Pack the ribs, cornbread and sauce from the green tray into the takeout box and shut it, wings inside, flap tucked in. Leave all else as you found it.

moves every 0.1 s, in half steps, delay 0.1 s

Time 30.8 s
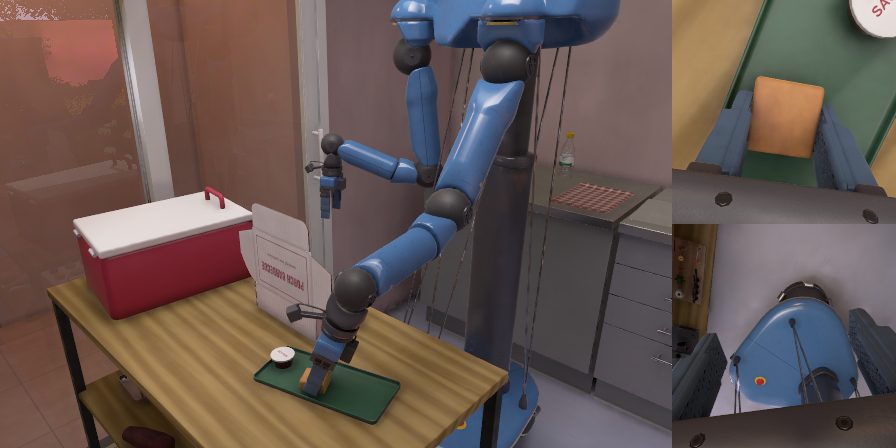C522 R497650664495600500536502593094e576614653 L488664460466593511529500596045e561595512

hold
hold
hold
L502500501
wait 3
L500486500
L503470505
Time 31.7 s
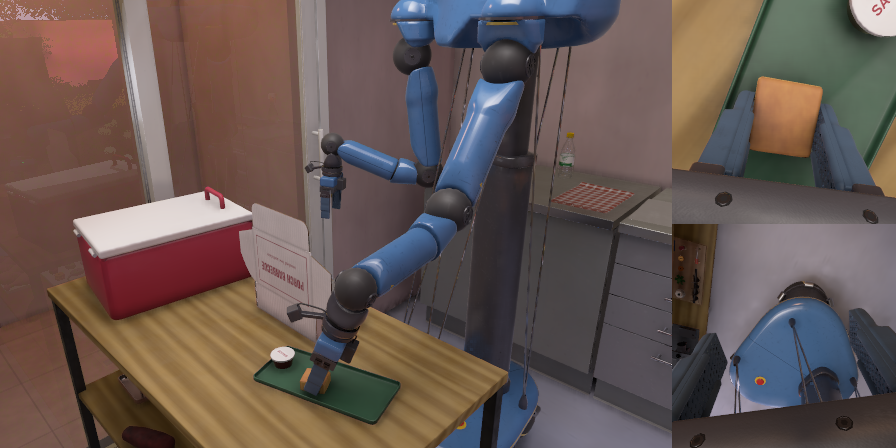C522 R497650663495600500536502593094e576614653 L488664460466593511529500596044e561596513

L512458522502502499500
L525452543507508498500
L540456562511512499500
L553466574515514500500
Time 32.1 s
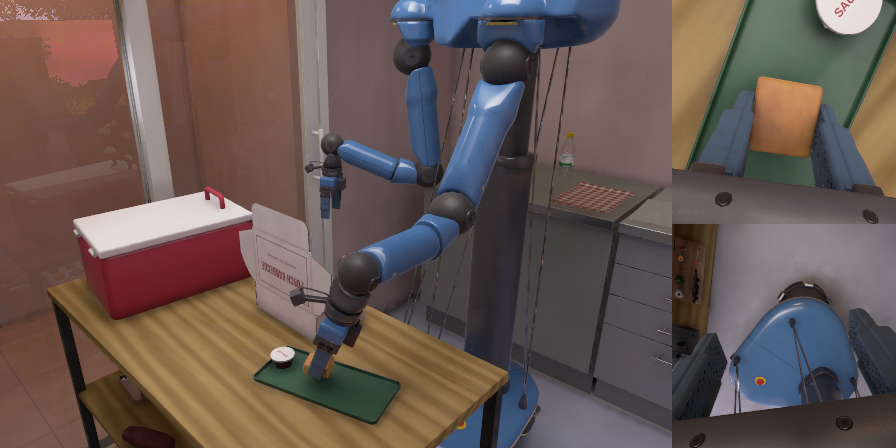C522 R497650663495600500536502593094e576614653 L492655467467593515533497594044e566601519

L560474578514516502500
L560478578511518505500
L558478580507522506500
L553476582502524507500
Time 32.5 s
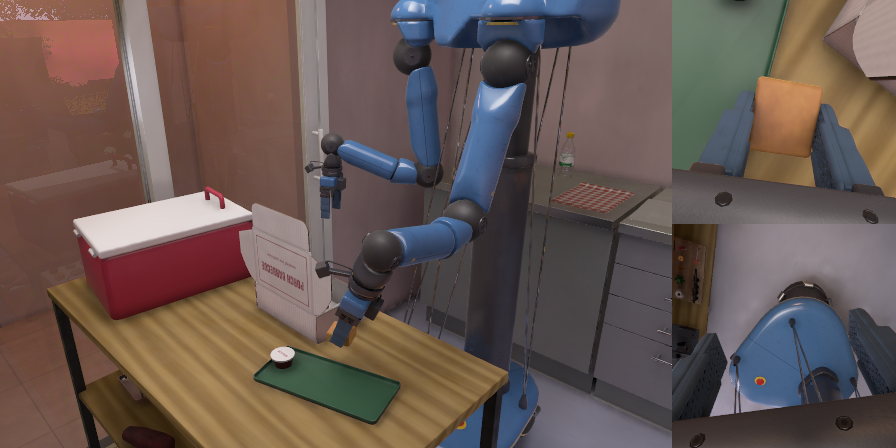C522 R497650663495600500536502593094e576614653 L505649484467591526544490589044e577609530

L531472586498526508500
L505470589492530506500
L477474585489530503500
L454484578488526498500
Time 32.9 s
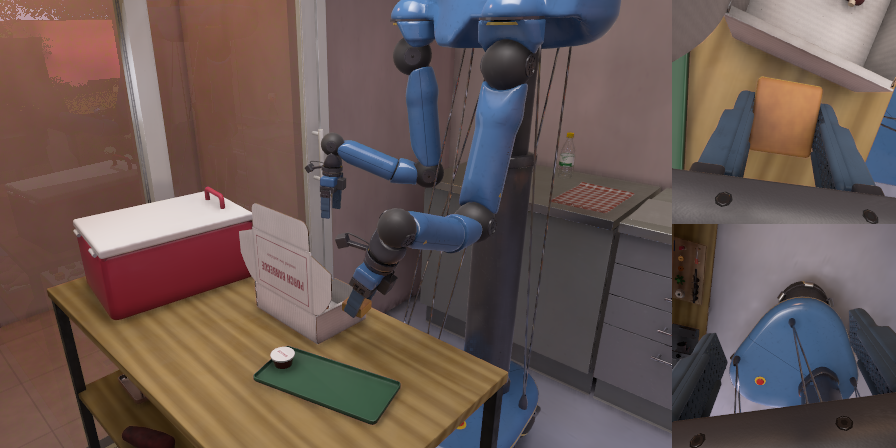C522 R497650664495600500536502593094e576614653 L510644500468590529560495580044e583612538

L445496571490522497500
L449504566492518498500
L469512549497510497500
L487514530499504498500
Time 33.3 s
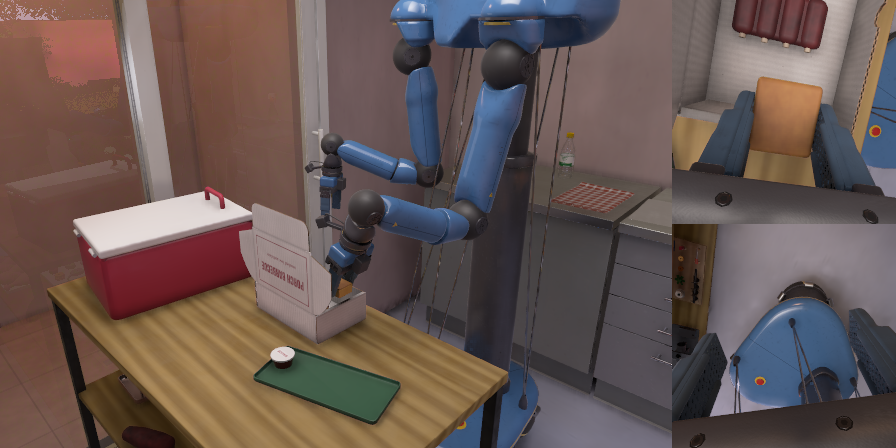C522 R497650663495600500536502593094e576614653 L499642517475593527573500569044e579612542

L496508513
L499502504
L500500500
hold
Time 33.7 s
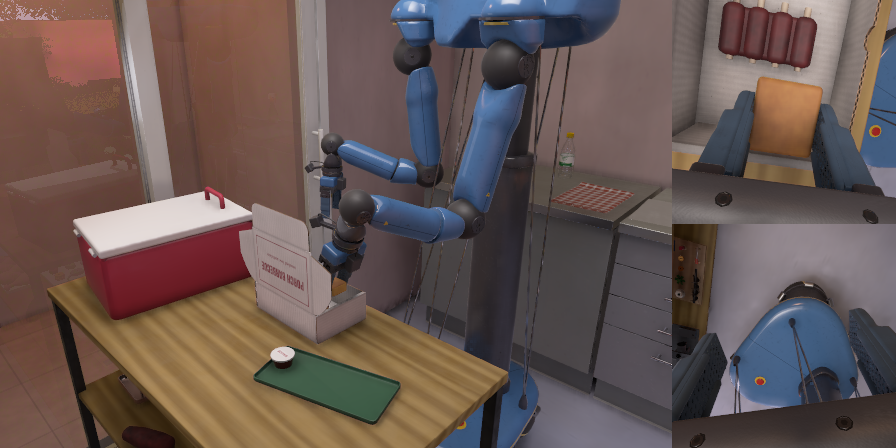C522 R497650663495600500536502593094e576614653 L497644521476593526574500567044e578612543

L500502500
L502512501
L502526499
L501550498499500502500
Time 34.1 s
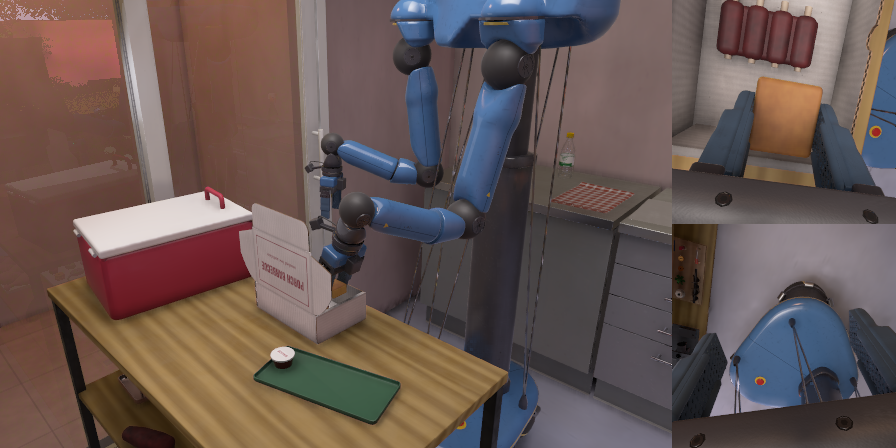C522 R497650664495600500536502593094e576614653 L497647521476593526574500567044e579612543

L500566500
L502564501
L500554500500500500518
L500538500
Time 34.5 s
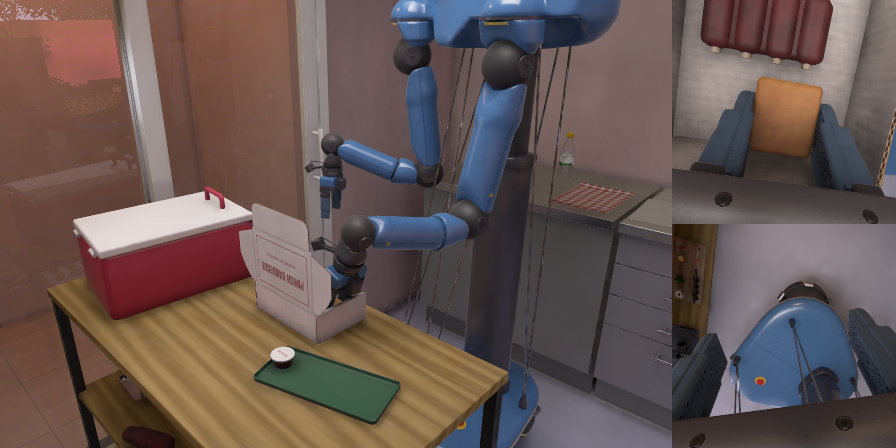C522 R497650663495600500536502593094e576614653 L498660521476593527574500567044e581613544

L500522500
L502510501
hold
hold
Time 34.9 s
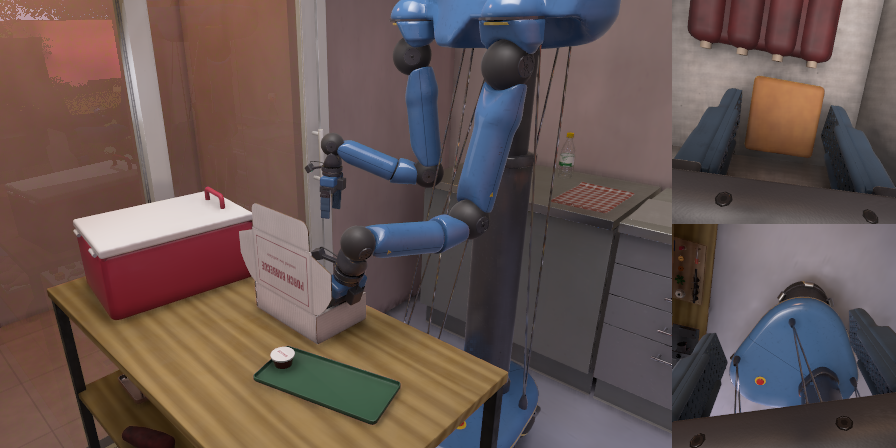C522 R497650664495600500536502593094e576614653 L498664521476593527574500567062e581613545

hold
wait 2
L500484500
L500466500
L501440498
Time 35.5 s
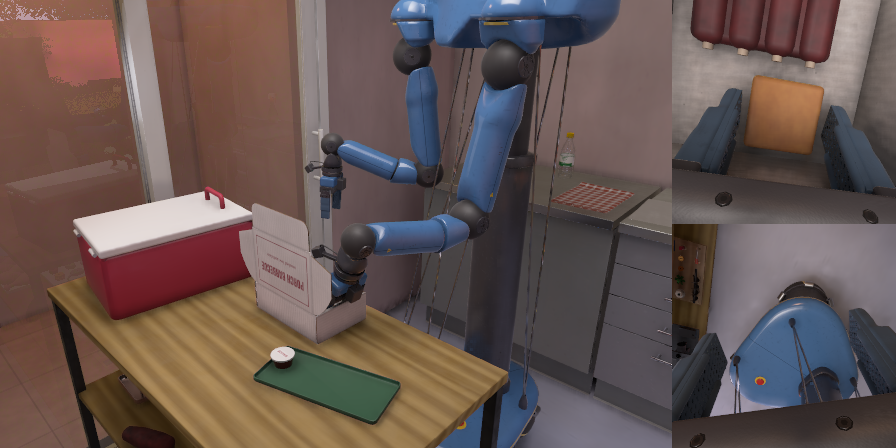C522 R497650663495600500536502593094e576614653 L498661521476593526574500567062e581613545

L504420495
L518418482499498502500
L536430465501494504500
L547460441503494505500
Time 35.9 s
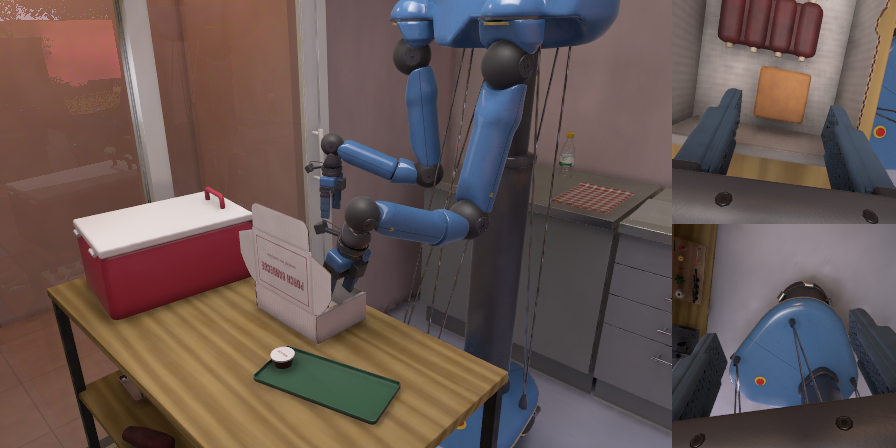C522 R497650664495600500536502593094e576614653 L502644516473593526572502569062e581613543

L548490422503494503507
L539510411504492499500
L527518408507492498500
L514522404508494494500
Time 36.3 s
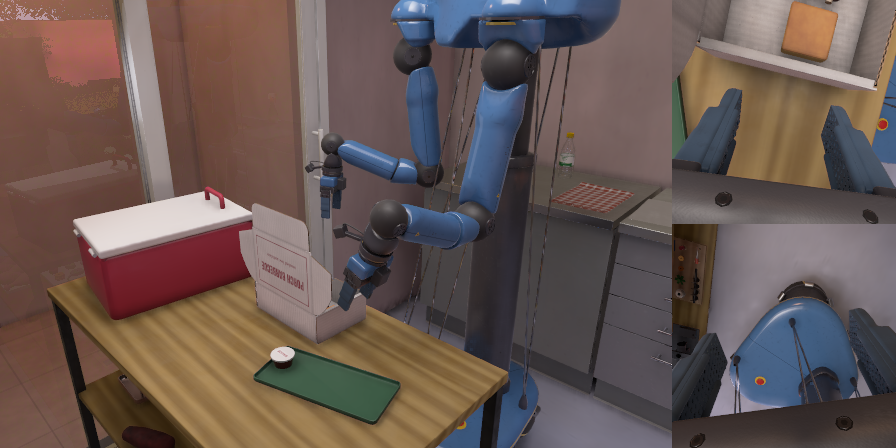C522 R497650664495600500536502593094e576614653 L510644498471591528569500573069e581612537

L501522404507494492500
L484520408507492492500
L465516414507492492500
L441510430502492492500
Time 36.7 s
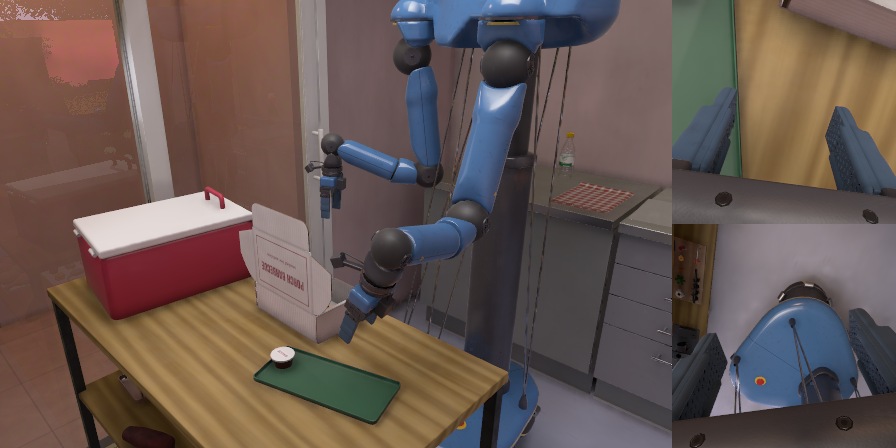C522 R497650663495600500536502593094e576614653 L507649478475591533564490576069e572604520

L424506448498492493500
L409500477495492496500
L401496504491490502500
L405498526488490507500
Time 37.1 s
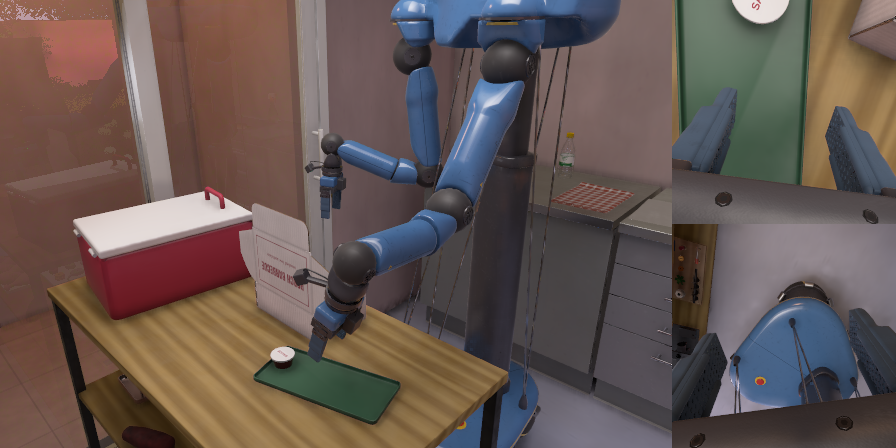C522 R497650663495600500536502593094e576614653 L491650471476592530560490579069e561595512

L414502535487492509500
L437508529489494507500
L463510518492496506500
L483508508
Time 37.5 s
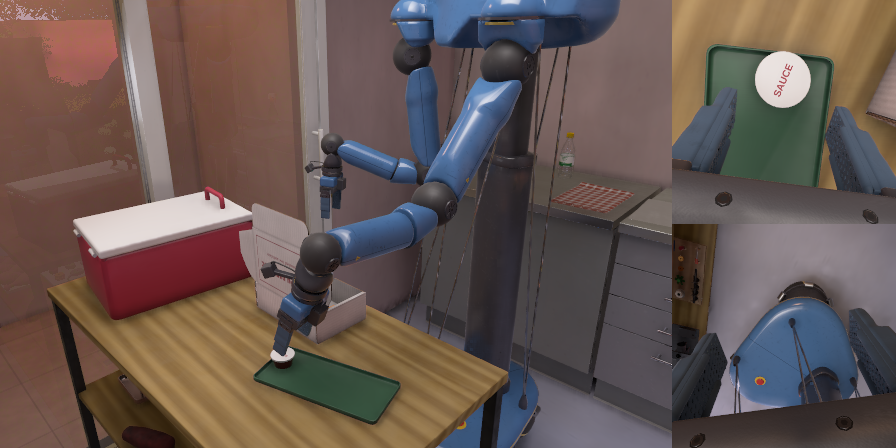C522 R497650664495600500536502593094e576614653 L475651477470593521556500583069e553593516

hold
hold
hold
L496514505
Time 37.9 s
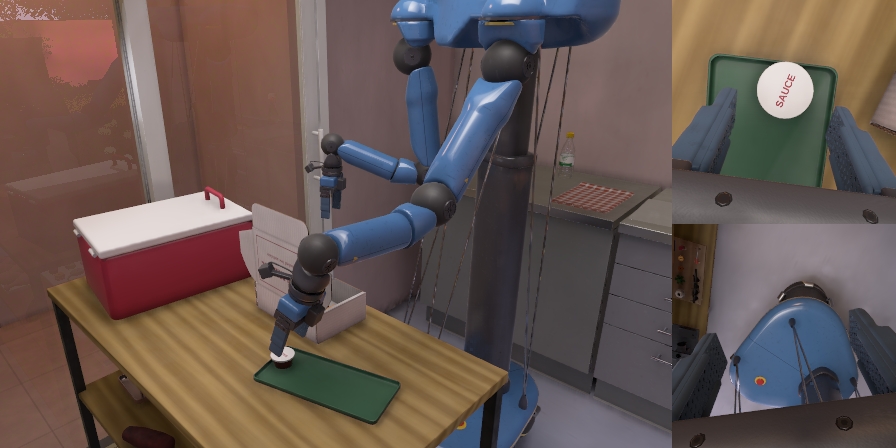C522 R497650663495600500536502593094e576614653 L474652477469593520555500583069e553593516

L489530507
L485540508
L485544508500500500484
L489540507
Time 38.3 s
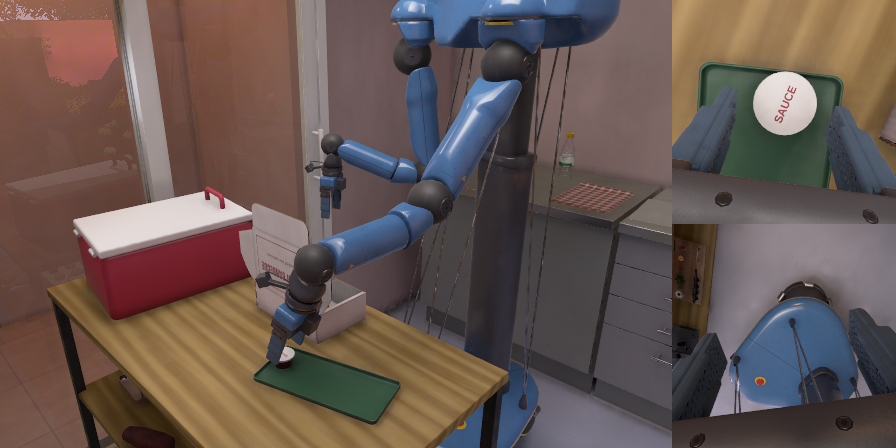C522 R497650663495600500536502593094e576614653 L471660479470593520556500583069e550591516

L492526506
L496512505
L499502502
hold
